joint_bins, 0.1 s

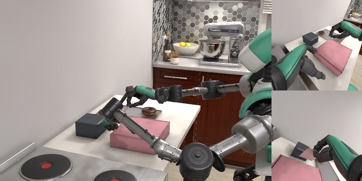R joints 78 25 -73 105 -3 -82 80, 625 -3 171, 67 1 -74, 74 -8 67, 0, tips 15 40 123, 23 50 124, 6 53 123, -10 43 56, -22 42 51. L joints 67 47 -40 79 103 -76 5, 575 182 144, -31 -56 -77, -87 49 -1, 90, tips 15 6 125, 24 -100 126, 6 -99 126, -10 -40 66, -22 -39 59. Torso joints 232. Base. Camera 103 1293 681, 34 -89 -30, -93 -36 0

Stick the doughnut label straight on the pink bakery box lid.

126 131 127 139 126 120 129 0 128 128 128 128 128 128 128 128 128 128 128 128 128 128 128 128 128 128 128 128 128 128 239 128 128 128 128 128 128 128 128 128 128 128 128 128 128 128 128 128 128 128
